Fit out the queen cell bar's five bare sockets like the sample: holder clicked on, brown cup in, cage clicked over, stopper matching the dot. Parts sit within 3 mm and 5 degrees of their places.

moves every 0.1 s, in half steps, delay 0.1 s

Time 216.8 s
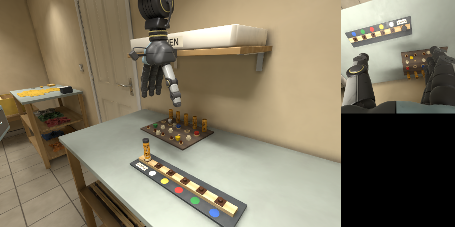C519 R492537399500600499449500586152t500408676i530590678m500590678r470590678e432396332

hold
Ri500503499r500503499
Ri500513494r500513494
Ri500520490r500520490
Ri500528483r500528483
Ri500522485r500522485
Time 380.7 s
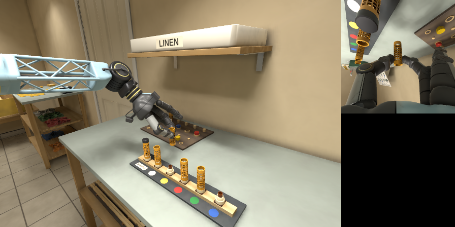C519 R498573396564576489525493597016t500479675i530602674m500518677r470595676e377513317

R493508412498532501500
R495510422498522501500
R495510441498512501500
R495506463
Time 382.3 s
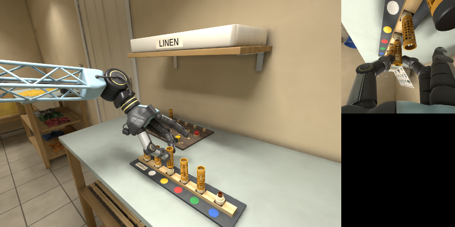C519 R495579374560577476544495590016t500479675i530602674m500518677r470595676e372513311

R501522502
R500522500
R502520499
R502520499
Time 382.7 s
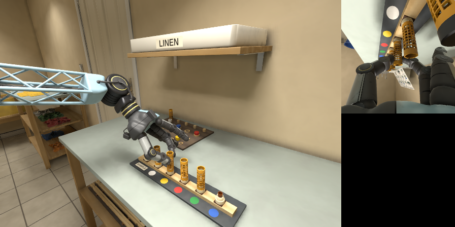C519 R495582374560576476544494590015t500479675i530602674m500518677r470595676e372513311

R503526498
R504528499
hold
R504528499
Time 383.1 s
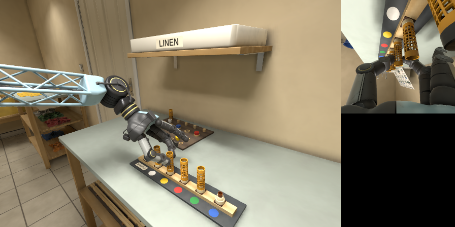C519 R495583374561576476544494590015t500480674i530602674m500519677r470595676e372513311

hold
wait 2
R504512499t500528486i500505497m500454473r500498501
R503502501t500523490i500504498m500461479r500495502
R503500501t500518493i500502499m500468485r500492503
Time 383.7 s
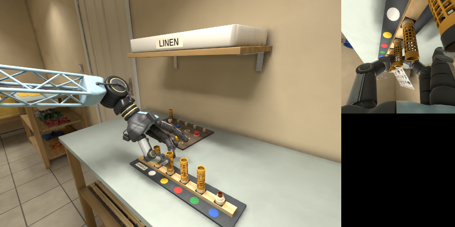C519 R495583374560576476544494590015t500480674i530602674m500519677r470594676e372513311

R500500500t500513496i500499500m500476490r500492503
R502500499t500508498i500499501m500485495
R502498499t500505499i500501499m500490497r500501500
R502496499t500504499i500500499m500492498r500505498
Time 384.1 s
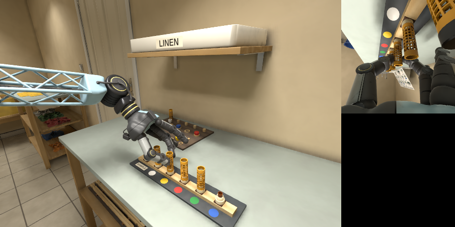C519 R495582374560576476544494590017t500478675i530603673m500519678r470586679e372513311

R502494499t500504499i500502498m500494498r500509496
Rt500503499m500495498r500511495
Ri500501499m500496498r500513494
Rt500503499i500503498r500513494
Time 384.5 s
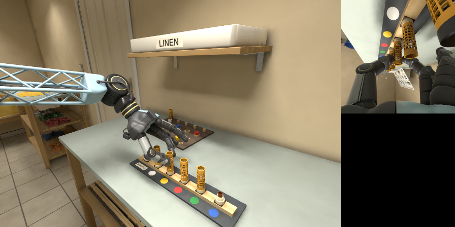C519 R495582374559577476544495590019t500477676i530604672m500520678r470597675e372513311

Ri500505497m500496499r500511494
Rt500502499i500507495r500509495
Ri500507495m500497499r500507495
Ri500506496r500506496
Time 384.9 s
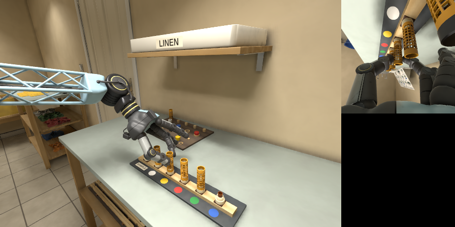C519 R495582374559577476544495590020t500477676i530609668m500520678r470610668e372513311

R500488500t500501500i500501500m500498500r500501499
R500470500t500501500i500496503m500500501r500497502
R499444503500498500500t500499500m500501500r500496503
R500420507500496500500
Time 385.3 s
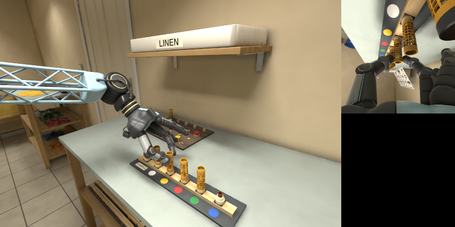C519 R495578374560577476544495590021t500477676i530611668m500521679r470611667e372513311

R496412524500490500500t500498500i500499500m500502499r500499500
R495418547500480500500t500495500i500508495m500505499r500507495
R490440573500472500500t500492500i500512491m500508500r500511492
R489466593500468500500t500489500i500512491m500510500r500512491
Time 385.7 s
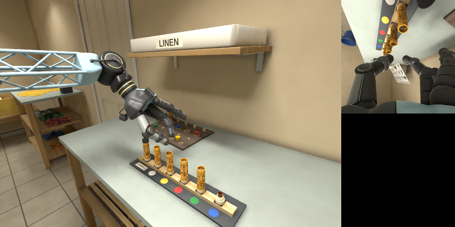C519 R495561381561577482535494594027t500474676i530614666m500524678r470613666e372513311

R488492606499466498500t500490500m500509500r500508493
R487508609501466497500t500494500i500503497r500505496
R486518607502464499500t500497500i500503497
R486522607502464499500r500501499
